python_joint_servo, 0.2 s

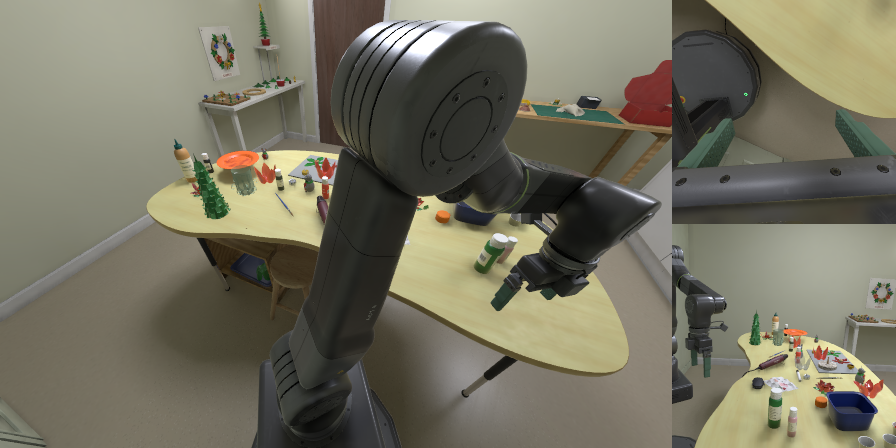R joints 78 22 86 0 72 -78, 89 -449 224, 0 0 -100, 0 -100 0, 110. Torso joints 368. Base. Camera -90 -21 657, 74 -15 -66, -20 -98 0
arm.servo_j([1.356, 0.385, 1.496, 0.000, 1.261, -1.356])
arm.gripper.move(0.110)
torso.move(0.368)
base.move(0.000, 0.000, 0.000)

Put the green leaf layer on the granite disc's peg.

arm.servo_j([1.355, 0.382, 1.499, 0.000, 1.260, -1.355])
base.move(0.012, 0.018, -0.038)
